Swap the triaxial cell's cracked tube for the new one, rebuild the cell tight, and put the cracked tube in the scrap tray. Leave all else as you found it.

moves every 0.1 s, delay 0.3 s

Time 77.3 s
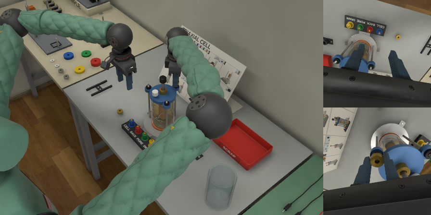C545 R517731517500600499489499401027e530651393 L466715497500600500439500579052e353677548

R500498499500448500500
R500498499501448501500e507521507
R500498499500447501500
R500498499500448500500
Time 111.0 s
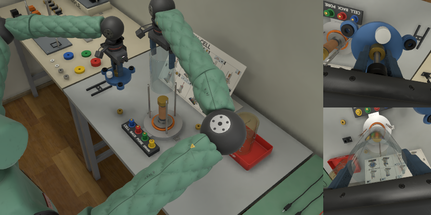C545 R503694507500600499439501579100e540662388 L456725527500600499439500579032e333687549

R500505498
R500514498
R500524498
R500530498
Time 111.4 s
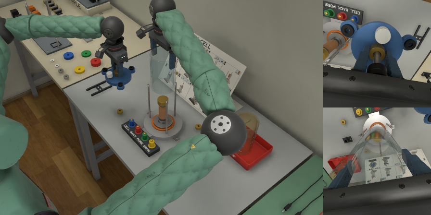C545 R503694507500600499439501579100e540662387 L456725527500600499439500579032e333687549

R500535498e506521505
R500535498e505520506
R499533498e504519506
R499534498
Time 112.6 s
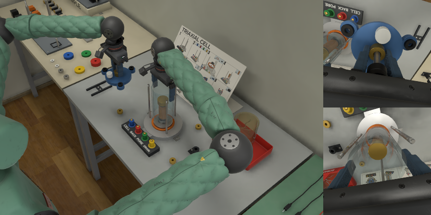C545 R503737507500600499439501579100e548682388 L456725527500600499439500579032e333687549

R500507498
R500506499
R500503499
hold
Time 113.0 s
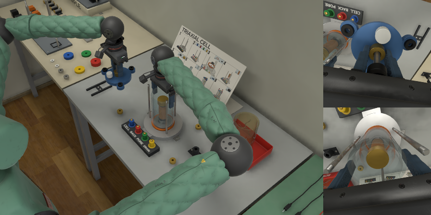C545 R503745506500600499439501579100e548686388 L456725527500600499439500579032e333688549

hold
R500501498500500500510
hold
hold
hold
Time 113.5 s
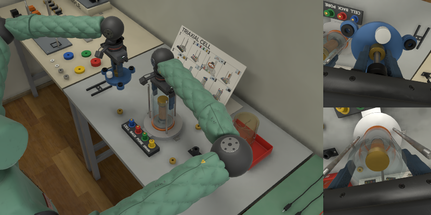C545 R503747507500600499439501579100e548687388 L456725527500600499439500579032e333688549

R500493498
R500486498
R499477499
R499470499
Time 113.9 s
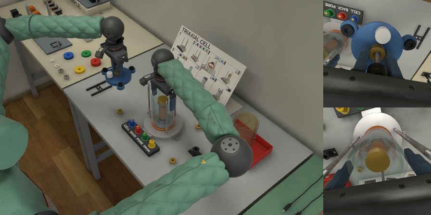C545 R503747507500600499439501579110e549687388 L456725527500600499439500579032e333688549

R499462499
R500455498501499500500e493483504
R500455495501495500500e494482501 L500492498
R502463490500491500500 L501485498
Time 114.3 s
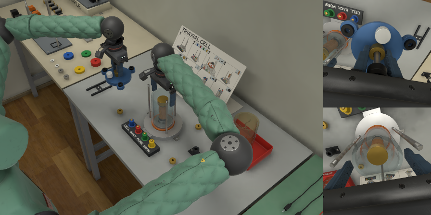C545 R503741507500600499439501579110e548683388 L456725527500600499439500579032e333688549

R504479482500489500500 L504477496
R506495474500488500500 L510469494
R507511466500487500500 L519467491
R508523461500487501500 L529472487e535484500
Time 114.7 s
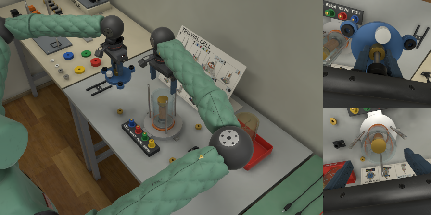C545 R503724506501600500435500576110e546675386 L456724527500600499439500579032e333687549

R509529457500488501500 L539478483e545483499
R509530456499488500500 L546483479e552485498
R507530457499487500500 L549486478e556487496
R507528459500488500500 L548487478e555489494
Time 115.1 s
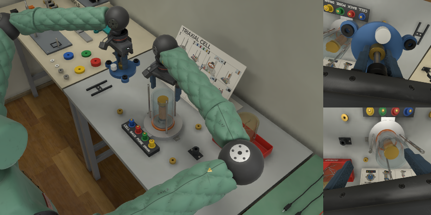C545 R506724494501600500422500563110e553679374 L462713525500600499439500579032e343681549

R507530460500488500500 L546488479e553491493
R507533462500487500500 L543491480e551494492
R506538466500486500500 L538499483e544497492
R505543471499486500500 L529510487
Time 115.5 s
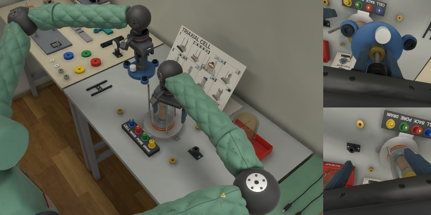C545 R510739474500600500411500545110e560687358 L484708515499600499439500579032e364674547

R503543479499487500500e506526486 L517519492
R501544486500488500500e504525492 L508527496
R501536492500490500500 L502526499
R499526496500493500500 L499519500
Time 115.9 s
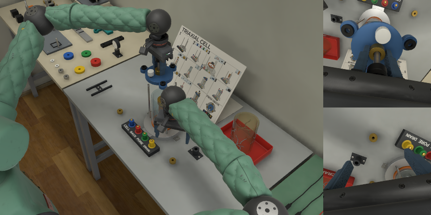C545 R512756459500600500403500526110e564697345 L501709508500600500439500579032e380671543

R499513499500496500500 L498508499
R499504499 L498500498
L499497498
hold
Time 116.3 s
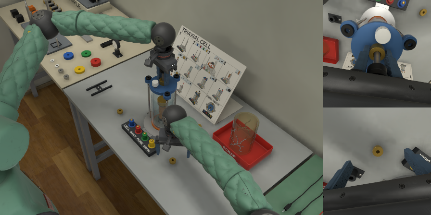C545 R513772455500600500401500511110e566705342 L504721507500600499439500579032e383677544

hold
hold
hold
R498498501 L498496500
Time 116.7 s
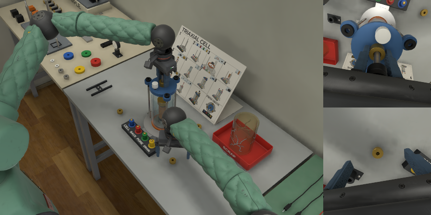C545 R513774455500600500400500510110e566706342 L503722507500600500439500579032e383677545

hold
hold
hold
R500504499500500500460 L500501499
R500511499500500500460 L500506499
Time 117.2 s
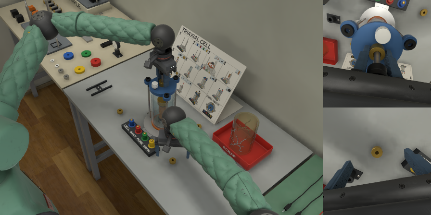C545 R513774456500600500400500510110e566706342 L503722507500600500439500579032e383677545

R499516499500500500460 L499509499
R499518499500500500460 L499509499
R499516499500500500477 L499508499e505507501
R500512499 L499508498e507506500
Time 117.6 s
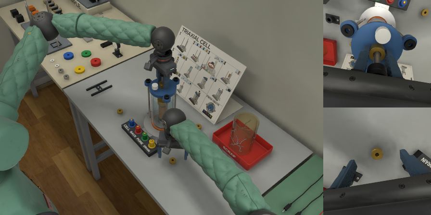C545 R513777456500600499400500510082e566707342 L503725507500600500439500579032e383679545

R500505499 L499508498e507506500
L499508499
R499498499 L499502499
L499498499
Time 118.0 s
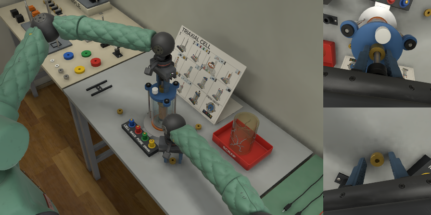C545 R513784456500600499400500510048e566711343 L503730507500600500439500579032e383681546

hold
hold
R499499499501500500460 L500499499500500500521
R499499499501500500460
R500499499500500500460
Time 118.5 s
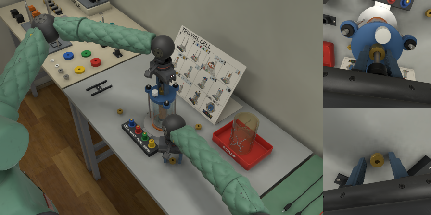C545 R513784456500600499400500510048e566712343 L503733507500600500439500579032e383682546

hold
hold
L499499499
L499494499
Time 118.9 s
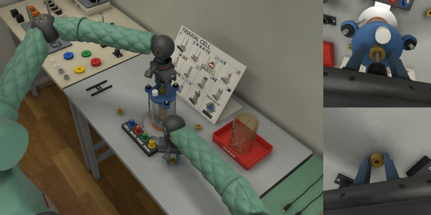C545 R513784455500600500400500510027e566712343 L503733507500600500439500579053e383682546

L499487499
L499475499
L499463499e506487495
R499496499 L499453499500498500500e506481493
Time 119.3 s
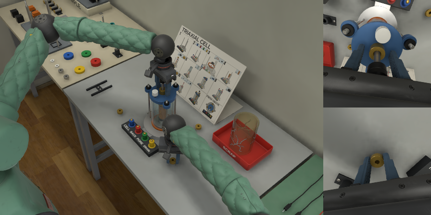C545 R513784456500600500400500510027e566712343 L503731507500600499439500579053e383682546

R499492499 L500451499500496500500e507481492
R499485500 L497456500501493500500e505483493
R500476500 L492466502501488500500
R500465500500501500500e499483501 L486478504500484500500
